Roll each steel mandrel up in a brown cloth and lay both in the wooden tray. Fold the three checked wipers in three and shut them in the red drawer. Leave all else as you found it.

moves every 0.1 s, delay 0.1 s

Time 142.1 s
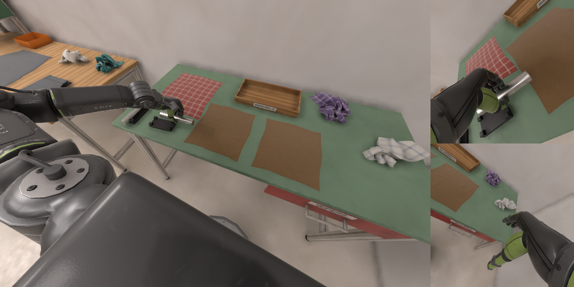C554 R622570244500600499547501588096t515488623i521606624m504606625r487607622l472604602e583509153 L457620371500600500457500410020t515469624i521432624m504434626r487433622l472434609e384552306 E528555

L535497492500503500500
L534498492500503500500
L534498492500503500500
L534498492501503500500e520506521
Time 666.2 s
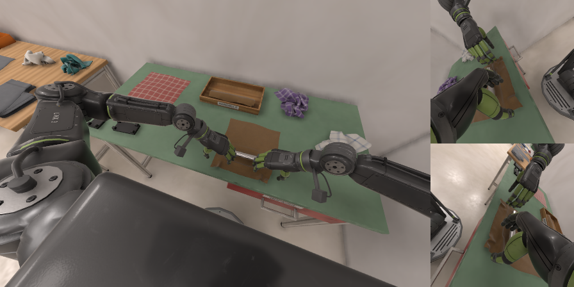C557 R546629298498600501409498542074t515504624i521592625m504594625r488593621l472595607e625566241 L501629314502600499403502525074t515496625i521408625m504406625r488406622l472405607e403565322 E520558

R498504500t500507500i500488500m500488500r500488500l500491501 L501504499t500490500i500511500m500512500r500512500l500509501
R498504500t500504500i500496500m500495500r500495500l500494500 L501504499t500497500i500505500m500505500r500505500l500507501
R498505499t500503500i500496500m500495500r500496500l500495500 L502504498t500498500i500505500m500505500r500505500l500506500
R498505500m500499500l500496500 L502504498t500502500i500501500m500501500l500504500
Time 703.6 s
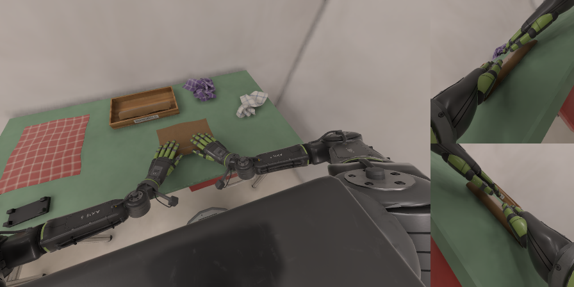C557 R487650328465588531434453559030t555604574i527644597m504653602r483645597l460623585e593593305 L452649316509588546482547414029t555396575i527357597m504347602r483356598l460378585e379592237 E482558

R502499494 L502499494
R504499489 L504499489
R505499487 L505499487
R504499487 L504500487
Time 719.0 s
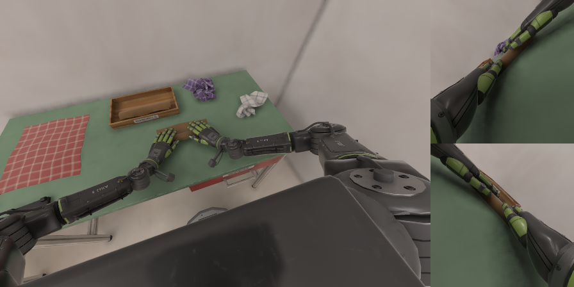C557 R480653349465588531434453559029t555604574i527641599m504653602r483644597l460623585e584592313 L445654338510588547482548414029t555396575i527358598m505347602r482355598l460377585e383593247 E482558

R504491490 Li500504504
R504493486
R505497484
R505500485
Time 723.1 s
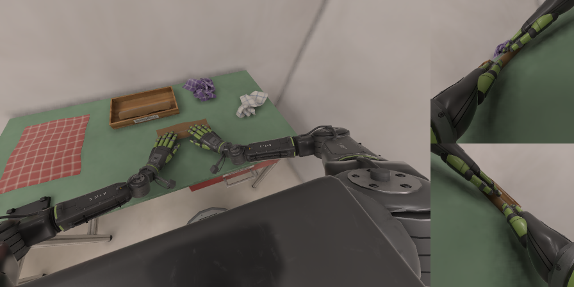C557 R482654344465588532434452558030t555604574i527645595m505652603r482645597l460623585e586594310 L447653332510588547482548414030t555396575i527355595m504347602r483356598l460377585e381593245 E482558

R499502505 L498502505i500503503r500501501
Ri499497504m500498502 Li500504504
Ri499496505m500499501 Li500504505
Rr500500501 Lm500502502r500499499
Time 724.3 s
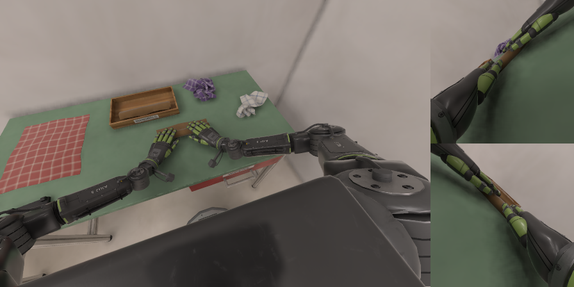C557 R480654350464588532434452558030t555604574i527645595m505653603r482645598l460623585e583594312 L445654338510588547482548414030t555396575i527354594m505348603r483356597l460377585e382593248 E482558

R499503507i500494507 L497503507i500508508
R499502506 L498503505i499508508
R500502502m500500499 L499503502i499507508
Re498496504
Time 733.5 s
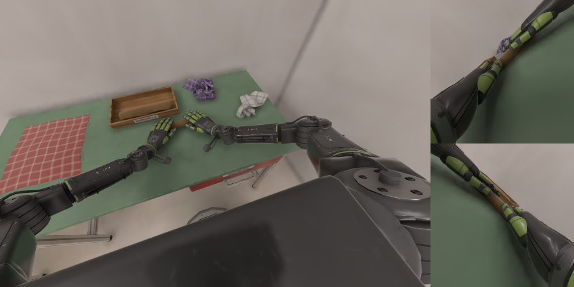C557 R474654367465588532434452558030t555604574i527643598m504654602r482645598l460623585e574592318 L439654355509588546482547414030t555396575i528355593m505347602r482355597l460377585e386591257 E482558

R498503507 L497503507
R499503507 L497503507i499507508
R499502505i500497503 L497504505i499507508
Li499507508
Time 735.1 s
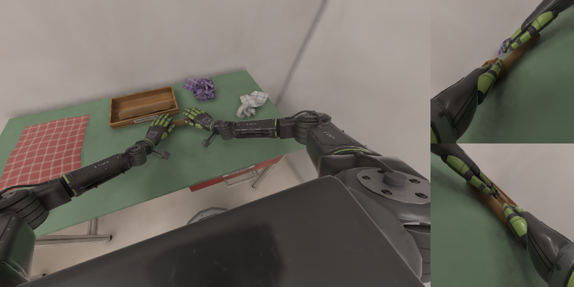C557 R474651370466588531434453559030t555604574i527643597m504654602r482645598l460623585e573589320 L438651358509589546482547413027t555396575i526362603m505347602r482355597l460377585e386588260 E482558

R501493498 L500493499i501495494e498493503
R501495499 L500494499i501496496e499495503
Le500498502
hold
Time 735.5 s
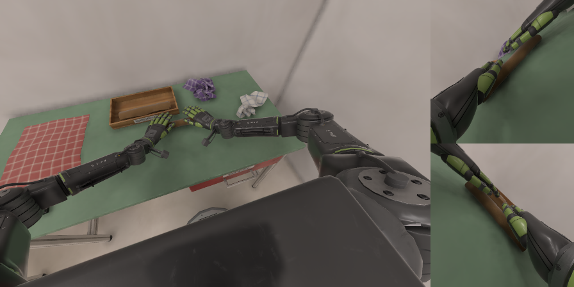C557 R474649370466588531434453559030t555604574i527643597m504654602r482645598l460623585e574587321 L438649358509589546481546413029t555396575i527358597m505347602r482355597l460377585e385586260 E482558

hold
hold
hold
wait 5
R503490499e502490504 L499490497
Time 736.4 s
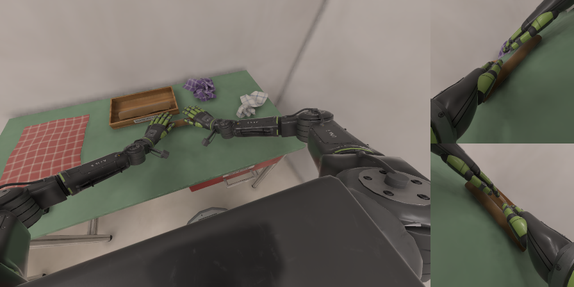C557 R474649370466589531434453559030t555604574i527643597m504654602r482645598l460623585e574587321 L438649358509589546481546413029t555396575i527357597m505347602r482355597l460377585e385586260 E482558

R505481498 L497481494
R508476498 L494476493
R510476497 L494477492
R511477497498501499500 L493478494498498500500
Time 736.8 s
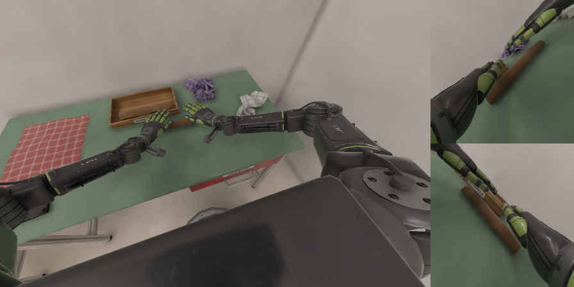C557 R476642369466588532434453559030t555604574i527643597m504654602r482645598l460623585e577582322 L436641356509588546481547413029t555396575i527357597m505347602r482355597l460377585e382581259 E482558

R513479497497502497500 L493479495497496500500
R517479498496503495500 L493479496495494501500e494476506
R519479496495504494500 L493480496494493501500e496474508
R522480495495504494500 L493480496494493501500
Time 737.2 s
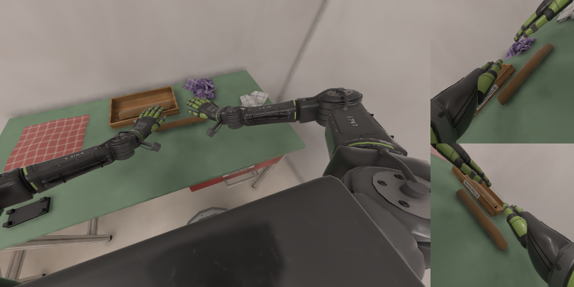C557 R483633368471592528434460563030t555604574i527643597m504654602r482645598l460623585e582572324 L433632354506591541487542410029t555396575i527357597m505347602r482355597l460377585e378572259 E482558

R524480495495504493500e511468501 L493481495494493502500
R526482494495504493500e512469499 L493483495493493502500
R527483494495504494500 L492484496493493501500
R529486494495504494500 L493486497494493501500
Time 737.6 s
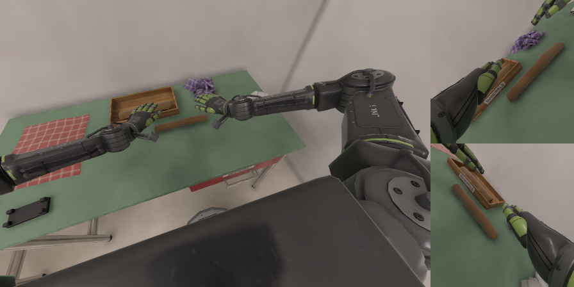C557 R494625366482596523435471570030t555604574i527643597m504654602r482645598l460623585e588558324 L429625352500595532497532405029t555396575i527357597m505347602r482355597l460377585e376563261 E482558

R530488494495504494500 L493488498495493502500
R529491494495503494500 L494491498495494501500
R528493494496503495500 L494493498495495501500
R526495494496503496500 L494495498495495501500
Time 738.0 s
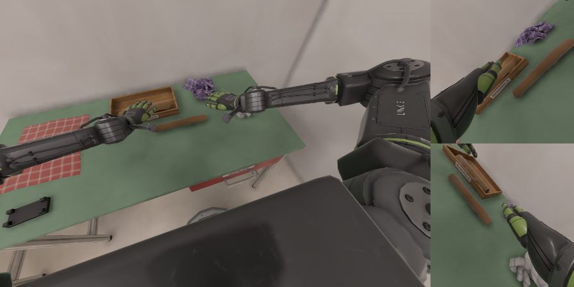C557 R507621364491598517437482575030t555604574i527643597m504654602r482645598l460623585e595551319 L426621351495597524505525403029t555396575i527357597m505347602r482355597l460377585e376558263 E482558

R523496495497502496500e511490491 L495497498496496501500
R514498497498501497500
L499499499499499500500
R500499499
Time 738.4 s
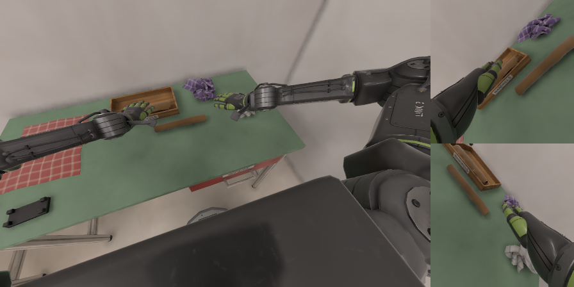C557 R515620362496599513438487578030t555604574i527643597m504654602r482645598l460623585e601547315 L424621351493598519510520402029t555396575i527357597m505347602r482355597l460377585e377556264 E482558

hold
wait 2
Lt503502501i500501502
Lt519519511i499509510m500507506r500508508l500501502
Lt522547529i498522519m501519515r502548523l502518514
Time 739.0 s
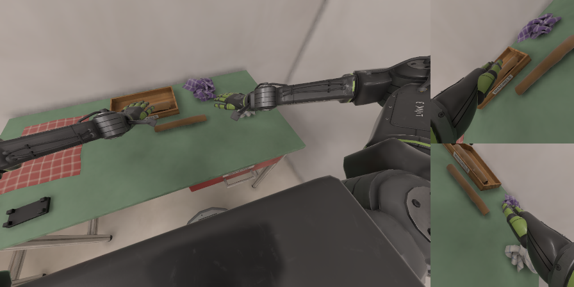C557 R515620362496599513438487578030t555604574i527643597m504654602r482645598l460623585e601547315 L424621351493598519510520402030t556397575i527357597m505347602r482355597l460377585e377556264 E482558

Lt500575543i498529522m501533520r506590504l511561515
Lt456588539i498526516m501533515r507588464l517579484
Lt445569520i499516508m501523508r505550448l513557461
Lt457535504m501514502l510520465
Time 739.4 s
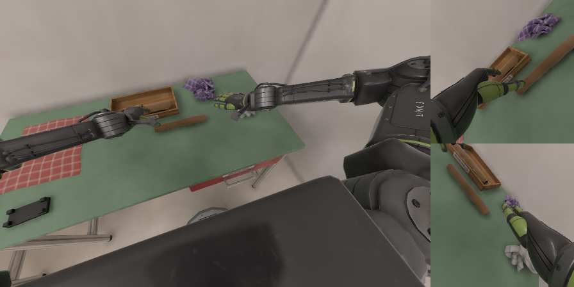C557 R515620362496599513438487578030t555604574i527643597m504654602r482645598l460623585e601547315 L424621351493598519510520402063t571456613i525383619m506374621r487431613l468423604e377556264 E482558

Lt481517497l505502486
Lt491508498r500500496l502500494
Lt495505498l501499496 E503500
E521500
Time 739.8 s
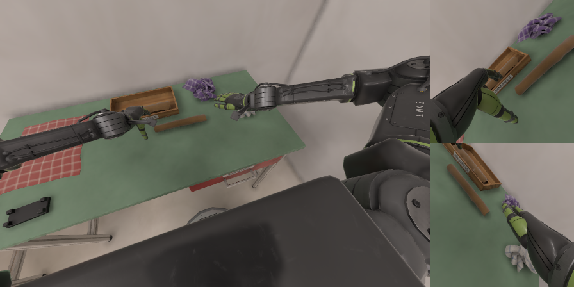C557 R515620362496599513438487578030t555604574i527643597m504654602r482645598l460623585e601547315 L424621351493598519510520402096t518511624i524394624m507393625r490460567l479462563e377556264 E482558

Lt499500500l500500499 E552500
E583500
E603500
E602500
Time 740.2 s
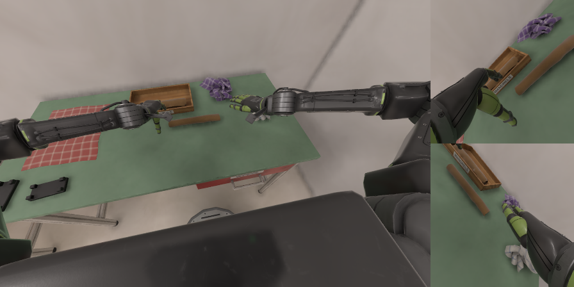C557 R531620359498599513448487585030t555604574i527643597m504654602r482645598l460623585e610547302 L439621359496598520498520402096t515512623i524394624m507393625r490460566l479461560e382556279 E489558

E580500
E547500
hold
hold
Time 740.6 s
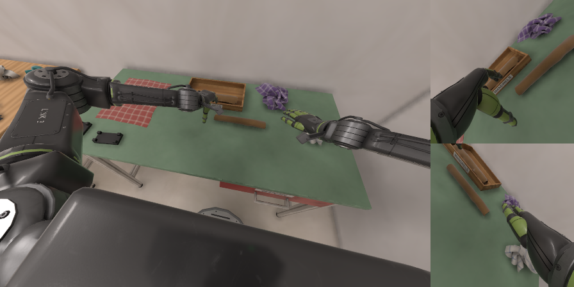C557 R577620336503599513486487598030t555604574i527643597m504654602r482645598l460623585e627547252 L493621372504598520459520411096t515512623i524394624m507393625r490460566l479461560e408556321 E512558

hold
hold
hold
hold
L506499499500499500500t500491501i500514501m500510500
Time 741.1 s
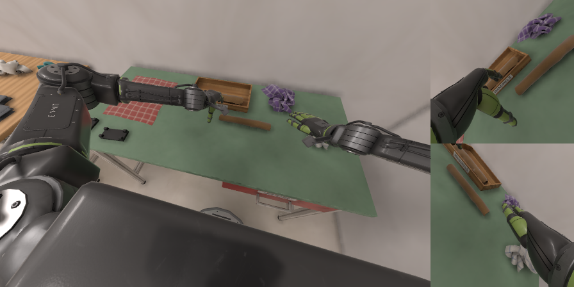C557 R581620332504599513490487599030t555604574i527643597m504654602r482645598l460623585e628547247 L499621372505598520456520413096t515512623i524394624m507393625r490460566l479461560e412556325 E515558

L512499500499498500500t500488501i500517501m500513500
L515499500498498500500t500486501i500514501m500513501e519497508
L517500500498498500500t500488500i500506500m500512500
L518500500498498500500t500497500i500503500m500502500
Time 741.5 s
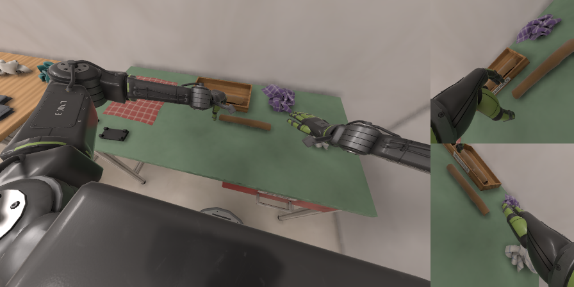C557 R581620332504599513490487599030t555604574i527643597m504654602r482645598l460623585e628547246 L504620372504598518458518411074t515498625i524411625m507408625r490460566l479461560e417555327 E515558

L517501500498498500500t500488500i500509500m500506499r500500499l500500498
L517500500498498501500t500496500i500502500m500502500r500500501l500500499
L518501500498497501500t500486499i499505500m500508499r500500498l500500498
L519501501498497500500t500503500i500497500m500501501r500500501l500500501
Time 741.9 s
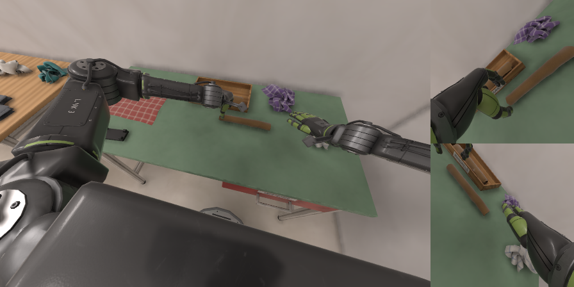C557 R581620332504599513490487599030t555604574i527643597m504654602r482645598l460623585e628547246 L512621372503599514460514409058t515489625i524417625m506414625r490460566l478461559e426556330 E515558

L519503501497497500500
L517503500497497500500
L517503500497497500500
L516504500497497500500e522501502
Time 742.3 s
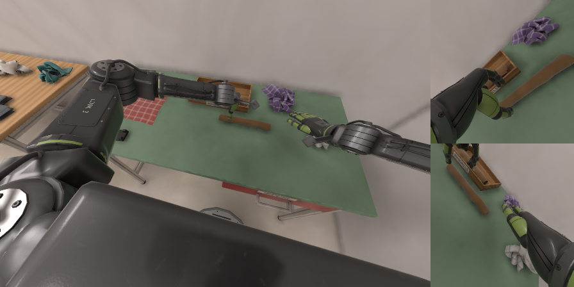C557 R581620332504599513490487599030t555604574i527643597m504654602r482645598l460623585e628547246 L520623373502599510465510407061t515491625i524415625m507415626r490460566l478461560e435557331 E515558

L516505501498497500500
L515505501498497500500
L514506500497497500500
L513508500498497500500
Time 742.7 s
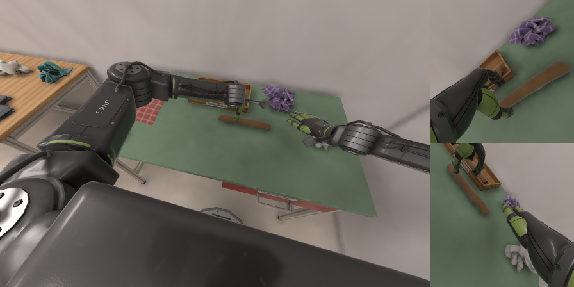C557 R581620332504599513490487599030t555604574i527643597m504654602r482645598l460623585e628547246 L528626373501600506469506405062t515492625i524415625m507415626r490460566l478461560e444559332 E515558

L513511501499497500500
L511514501499498500500
L507515500499498500500
L502515499
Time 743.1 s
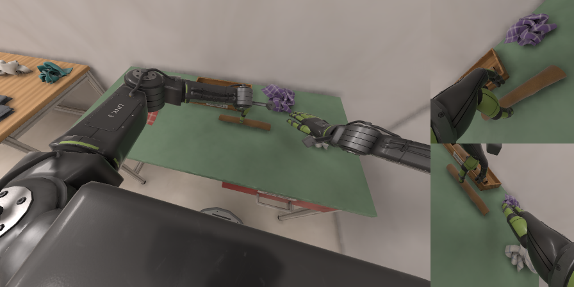C557 R581620332504599513490487599030t555604574i527643597m504654602r482645598l460623585e627547246 L533632374500600503473503404062t515492625i524415625m507415626r490460566l478461560e452562331 E515558

L500514499500499500500
L499514499e506506498
L499514499
L498512500
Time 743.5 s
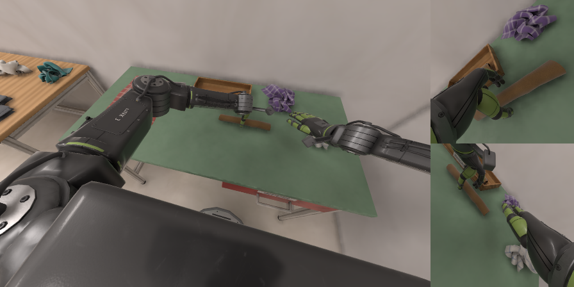C557 R581620332504599513490487599030t555604574i527643597m504654602r482645598l460623585e628547246 L534638373500600502474502403062t515492625i524415625m507415626r490460566l478461560e455566330 E515558

L498511499
L499506499
hold
hold
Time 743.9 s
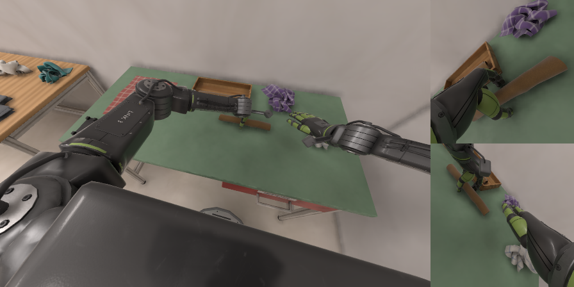C557 R581620332504599513490487599030t555604574i527643597m504654602r482645598l460623585e628547247 L534642374500600503474502403062t515492625i524415625m507415626r490460566l478461560e456568330 E515558

Lt500495500i500505500m500505500
hold
L498501499i500505500m500506499
Li500505500m500506499
Lt501495500i500505500m500506500
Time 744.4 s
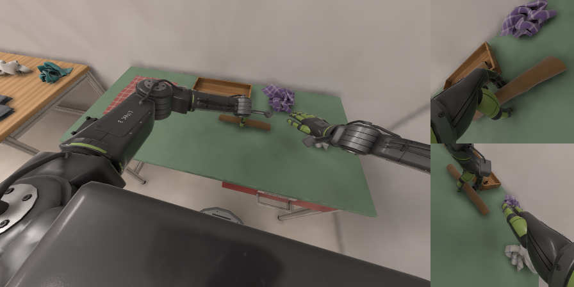C557 R581620332504599513490487599030t555604574i527643597m504654602r482645598l460623585e628547247 L534642374500600502474502403057t514491624i524419625m506419626r490460566l478461560e456568330 E515558

Li500505500m500505500
Lt501500500i500505500m500505500
Li500505500m500505500
Li500505500m500505500
